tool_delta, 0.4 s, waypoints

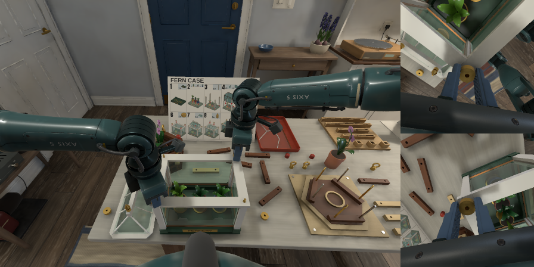R 115 433 388, 0 100 0, -16 0 -99, 24. L -116 433 240, -2 100 -1, 48 0 -88, 22. Base. Head 0 42. Camera 639, 0 67 74, 100 0 0

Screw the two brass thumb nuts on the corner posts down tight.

R500500500500501603492 L501501500499500603492 B500500500 E500500
